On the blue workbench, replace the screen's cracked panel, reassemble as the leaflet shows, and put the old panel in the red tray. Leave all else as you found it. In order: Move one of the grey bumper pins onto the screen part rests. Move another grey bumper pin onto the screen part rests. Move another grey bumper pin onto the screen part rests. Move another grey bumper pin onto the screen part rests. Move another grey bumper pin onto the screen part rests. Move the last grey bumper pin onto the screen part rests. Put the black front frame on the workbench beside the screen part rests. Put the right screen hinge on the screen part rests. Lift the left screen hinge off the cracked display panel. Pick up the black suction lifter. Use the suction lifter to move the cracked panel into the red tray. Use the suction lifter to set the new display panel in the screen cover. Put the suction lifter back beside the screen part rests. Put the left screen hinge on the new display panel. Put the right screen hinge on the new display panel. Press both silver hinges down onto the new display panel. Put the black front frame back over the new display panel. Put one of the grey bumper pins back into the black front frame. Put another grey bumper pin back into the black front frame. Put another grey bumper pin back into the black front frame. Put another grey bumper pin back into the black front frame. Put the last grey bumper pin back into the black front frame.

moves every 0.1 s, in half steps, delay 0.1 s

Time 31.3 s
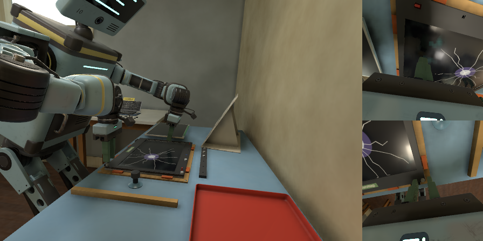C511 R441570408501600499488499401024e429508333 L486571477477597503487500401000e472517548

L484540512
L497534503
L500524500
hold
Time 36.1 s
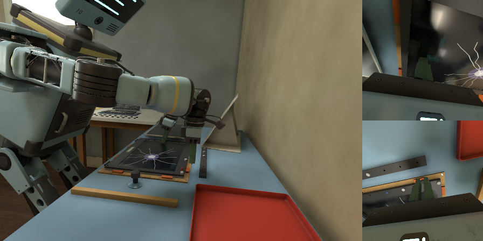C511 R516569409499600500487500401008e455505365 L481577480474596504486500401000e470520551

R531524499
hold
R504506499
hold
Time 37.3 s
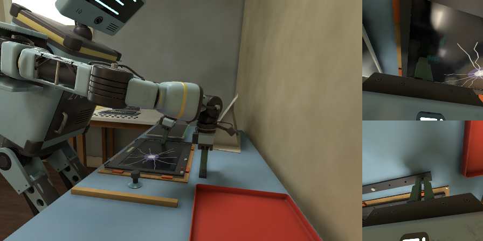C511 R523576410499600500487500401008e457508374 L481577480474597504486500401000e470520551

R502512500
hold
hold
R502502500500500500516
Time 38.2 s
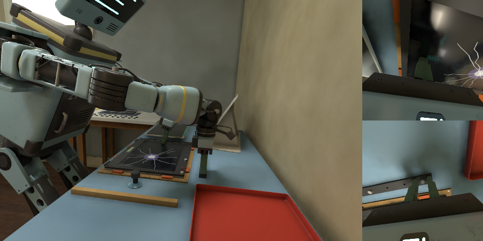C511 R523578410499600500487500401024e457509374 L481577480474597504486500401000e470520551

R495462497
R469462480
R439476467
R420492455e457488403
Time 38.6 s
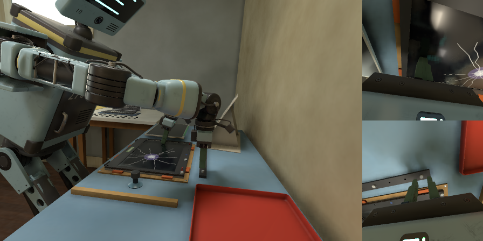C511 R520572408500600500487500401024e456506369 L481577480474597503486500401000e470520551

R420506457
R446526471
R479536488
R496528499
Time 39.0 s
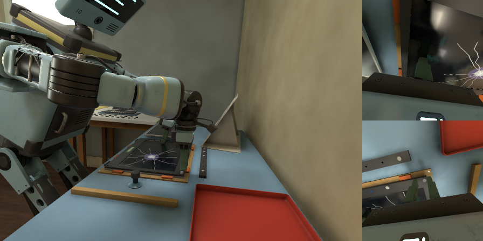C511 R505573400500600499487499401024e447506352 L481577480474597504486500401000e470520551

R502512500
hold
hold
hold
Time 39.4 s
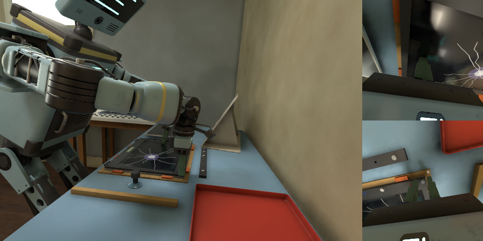C511 R504575400500600499487499401024e447507352 L481577480474597504486500401000e470520551

hold
R502502500500500502476
hold
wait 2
R502498502
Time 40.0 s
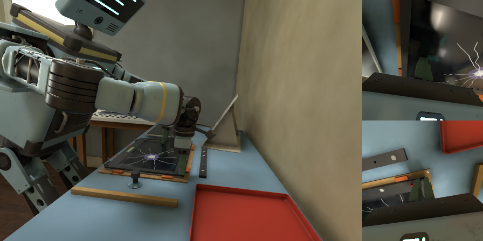C511 R504575400499600500487500401009e447507352 L481577480474597504486500401000e470520551

R502492502
R502484502
R502476502
R508476508500500500500
R518484516
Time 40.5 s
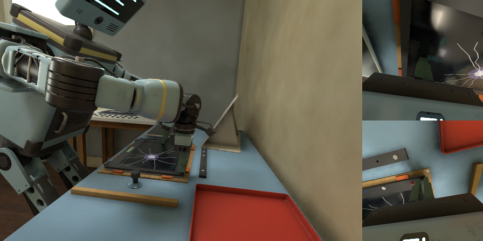C511 R505572400499600500487500401008e447506352 L481577480474597504486500401000e470520551

R537490537
R557496559
R568502575
R571504578e544496611
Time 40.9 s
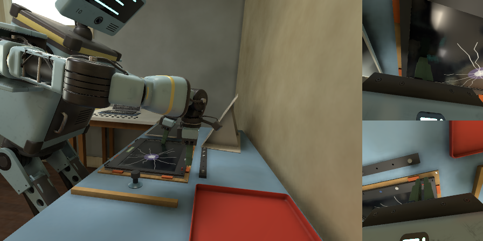C511 R513569409499600500487500401008e455505366 L481577480474597504486500401000e470520551

R562510566
R543522544
R523526521500500498500
hold
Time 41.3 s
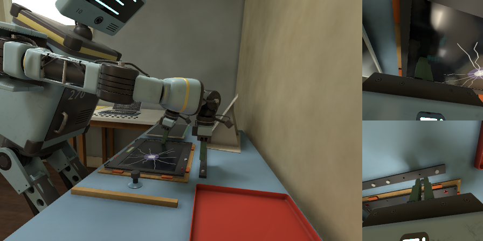C511 R523571421498600500487499401008e460506382 L481577480474597503486500401000e470520551

R504504501
R502504500
hold
hold
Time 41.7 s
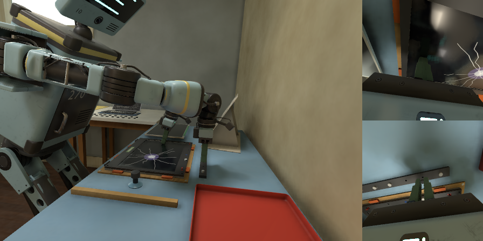C511 R524573422499600499487499401008e460506384 L481577480474597503486500401000e470520551

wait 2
R504512499
R504524499
R502526500
R502520500
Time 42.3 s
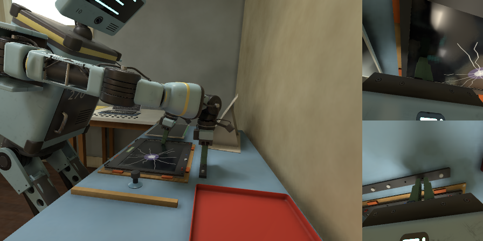C511 R525576422499600500487499401008e460508385 L481577480474597503486500401000e470520551

R504512499
hold
hold
hold
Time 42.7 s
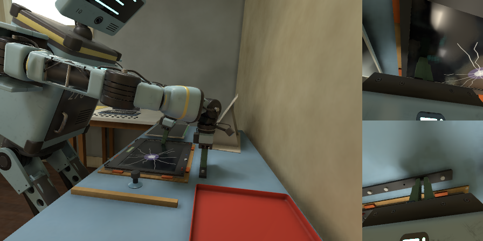C511 R525578422499600500487499401008e460509385 L481577480474597503486500401000e470520551

R502502500500500500516
hold
hold
hold
R502492502
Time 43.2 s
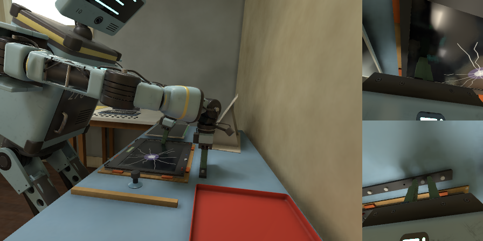C511 R525578422499600500487499401024e460509385 L481577480474597503486500401000e470520551

R502474500
R487462505
R456466514
R432482524e489488445
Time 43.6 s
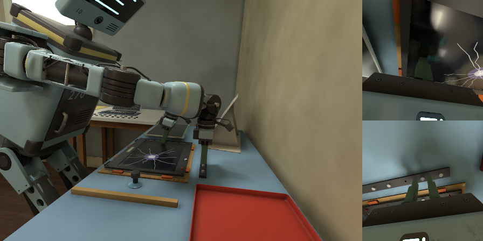C511 R522572423499600499487499401024e459506379 L481577480474597503486500401000e470520551

R424500526e489496451
R439520522
R470534511
R493530504
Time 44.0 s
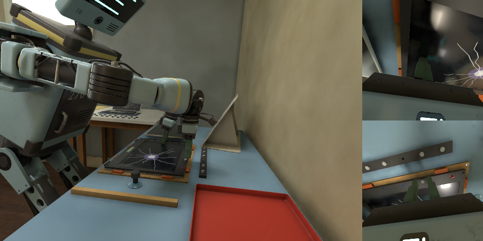C511 R509573427500600499488499401024e457507372 L481577480474597503486500401000e470520551

R500516500
hold
hold
R502502502500500502476
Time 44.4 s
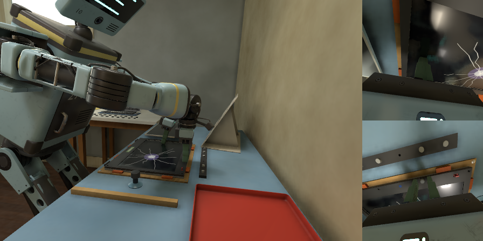C511 R508575427500600499488499401024e457508373 L481577480474597503486500401000e470520551

hold
hold
R502502500
hold
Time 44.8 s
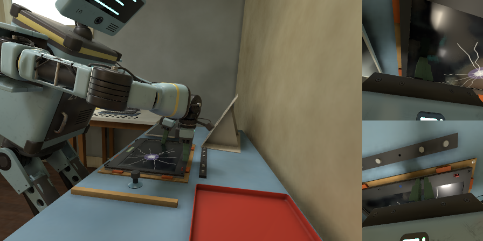C511 R508575428499600499487499401009e457508373 L481577480474597503487500401000e470520551

R502496500
R502488500
R502480500 L498524502
R504476501
R518480506
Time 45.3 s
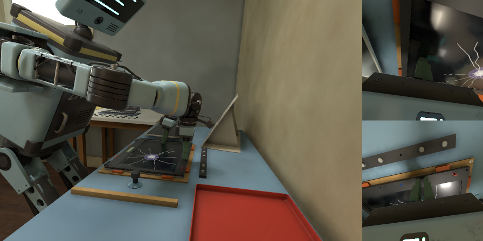C511 R508572427499600499488499401008e457507372 L481577480474597503486500401000e470520551

R538484514
R558492522
R574500526
R572510527
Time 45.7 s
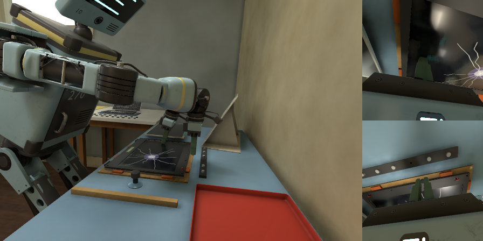C511 R517569431498600500487500401008e459506380 L481577480474597503486500401000e470520551

R552524519
R531528511
R515518503
hold
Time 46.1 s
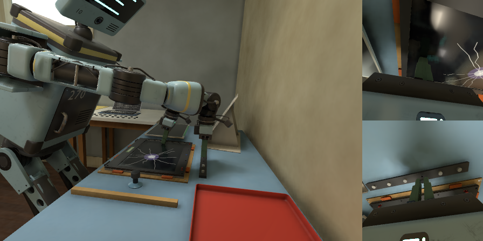C511 R526573434498600500487500401008e461507396 L481577480474597503486500401000e470520551

R502504500500500498500
hold
hold
hold
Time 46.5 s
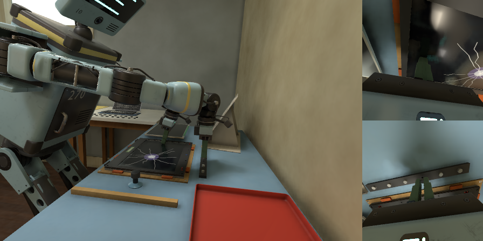C511 R526574434499600500488499401008e461507396 L481577480474597503486500401000e470520551

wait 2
R502510502
R502520502
R500524502
R502520500
hold
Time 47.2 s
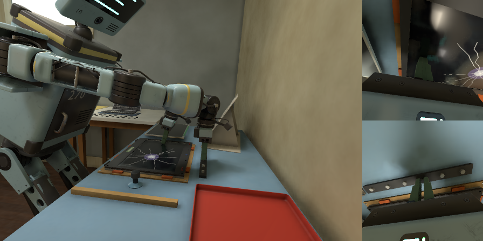C511 R526577434499600500488499401008e461509398 L481577480474597503487500401000e470520551

hold
hold
R502502500500500500516
hold
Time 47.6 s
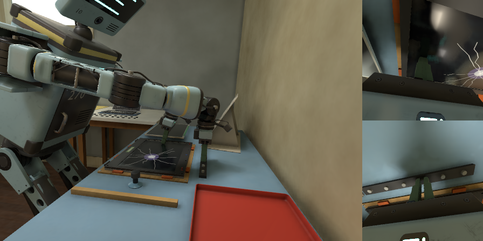C511 R526578434499600500488499401008e461509398 L481577480474597503487500401000e470520551

hold
hold
R502490500
R500468500
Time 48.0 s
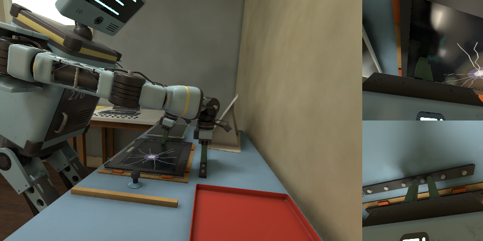C511 R526578434499600500488499401024e461509398 L481577480474597503487500401000e470520551

R493460504500494502500e503472477
R477470507500484502500
R461484509500474502530
R449494512500466502500
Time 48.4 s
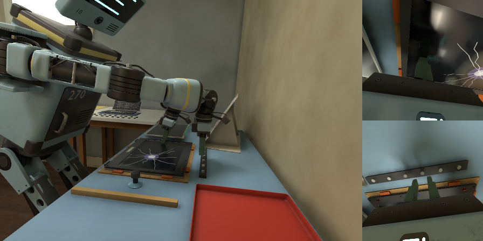C511 R522570435499600500495500400026e461505393 L481577480474597503487500401000e470520551

R443500513500462500500
R440502514500462500500
R442502513500462502500
R442502513500462502500e496496474
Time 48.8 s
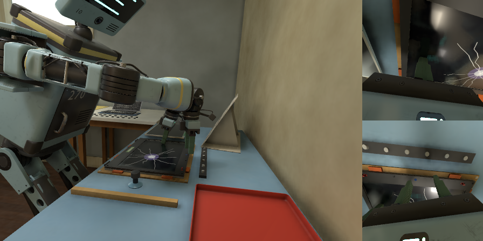C511 R510569438500600500523500403054e460505382 L481577480474597503487500401000e470520551

R442502513500462502500
R442502513500462502500
R442502513498462502500
R443502513498462502500
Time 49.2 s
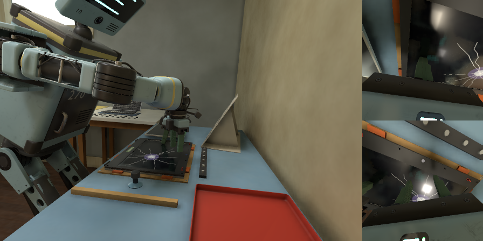C511 R495569441500600499553499415054e458505376 L481577480474597503487500401000e470520551

R442500513500462502500
R442502513500462502500e497496486
R442502513500462500500e498494490
R443500513500462500500e499496494
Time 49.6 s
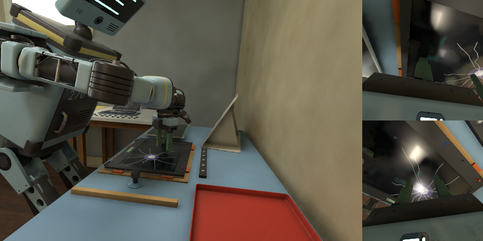C511 R482569444500600499574499433054e458505373 L481577480474597503487500401000e470520551

R442500513500460502500e499498496
R442502513500462502500
R443500513500462500500
R443500513500462500500
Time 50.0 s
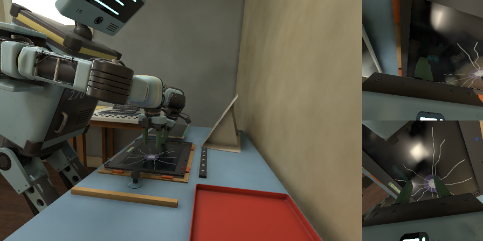C511 R470569447500600499590499457054e458505373 L481577480474597503487500401000e470520551

R443500513500462502500
R445502512500462502500
R445510512500468500500
R439522512498478500500e504510516
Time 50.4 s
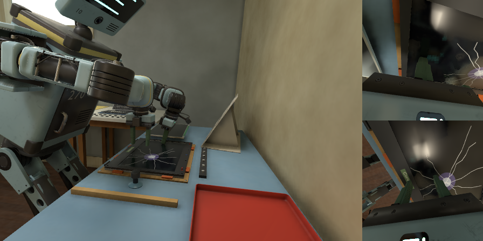C511 R457570450501600500599499483054e458506374 L481577480474597503487500401000e470520551

R446534508498490502500e502518516
R468540505
R488532503
R498516500
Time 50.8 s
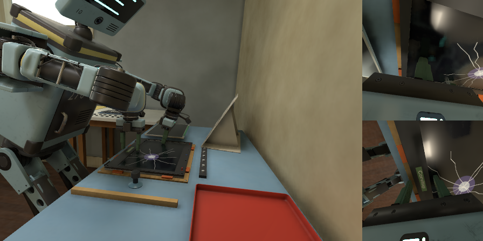C511 R449576451500600499599500488054e458509377 L481577480474597503487500401000e470520551

hold
hold
R502504500500500502460
R502504500500500502460
R502504500500500502460
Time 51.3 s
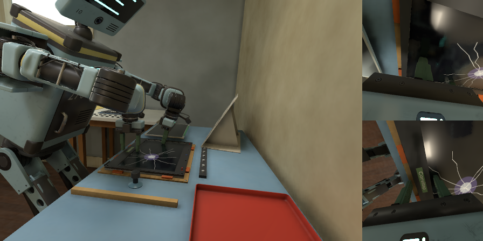C511 R449577451501600499599499488054e458510377 L481577480474597503487500401000e470520551

R500504500500500502460
R502504500500500500490
R502504500500500500490
R502500500500500500490
R502492500
R502484500
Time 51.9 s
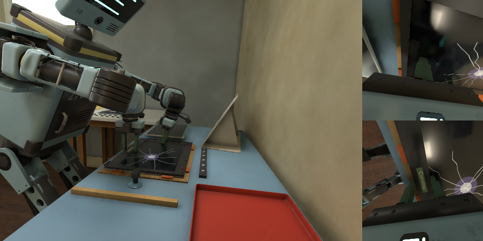C511 R449577451501600499599499488039e458510376 L481577480474597503487500401000e470520551

R502476500
R502482500
hold
hold
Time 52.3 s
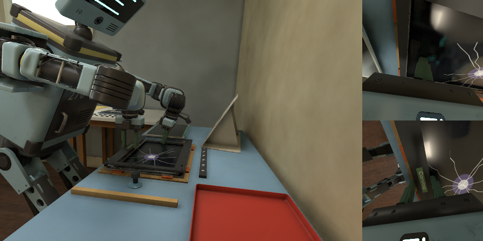C511 R449573451501600500599499488039e458508376 L481577480474597503487500401000e470520551

hold
L498506502
R502500502 L498484502
R502492502 L498448500
R500484500 L500420500
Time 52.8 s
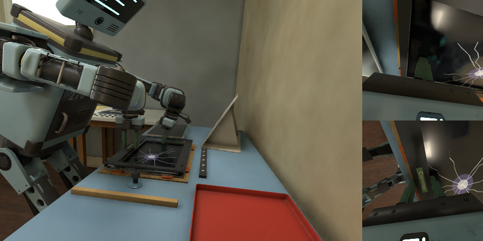C511 R450573451500600499599500487039e458507376 L481574480473596504487500401000e470518552

R500480498 L500428500
R500480498 L500450500
R501476494 L500474500
R500476482
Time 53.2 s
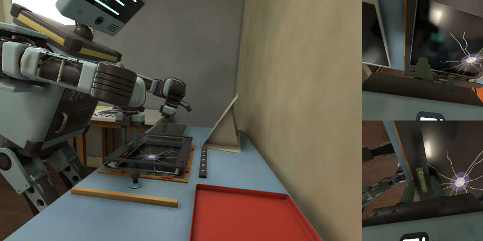C511 R449568451500600500599500488039e459505375 L481561480474596504487500401000e472514552

R499484449
R497494416 L497502497
R497500396500500502500e456484397 L487510478e503500487
R496500392e445482394 L474518459
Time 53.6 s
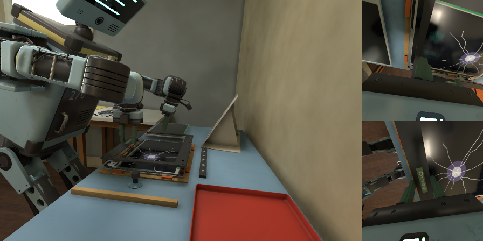C511 R449565441501600500599499488039e455503365 L481560480474596504487500401000e472514552

R496500392e435482396 L461528435
R495502390 L451536419
R496500392 L447536410
R495500390 L447540414
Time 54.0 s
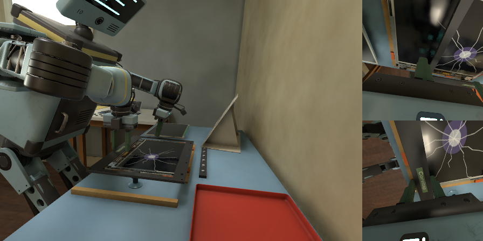C511 R448565415500600500599500488039e436499337 L472567465474596504487500401000e474519537

R494500393 L461546439
R492500393 L478554466
R488500394e388482440 L493548487
R484500395 L499536496
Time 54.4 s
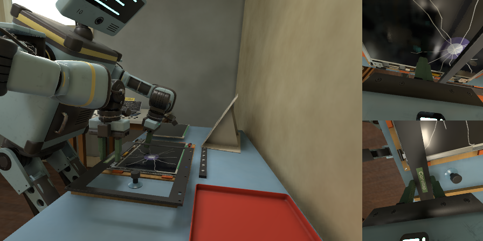C511 R447565394500600500599500488039e419497324 L465575454474596504487501401000e473524529

R480502394 L500528500
R477504392
R477502392
R476500395
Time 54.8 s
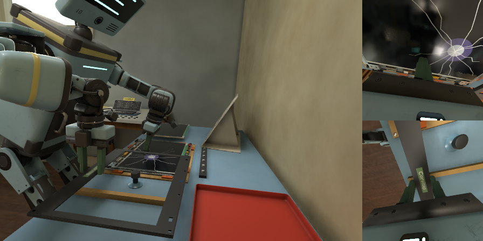C511 R442565372499600499599501488039e393494315 L464577454474596504487500401000e473525529

R476500395500500498500
R476500395
R474502395
R475504399
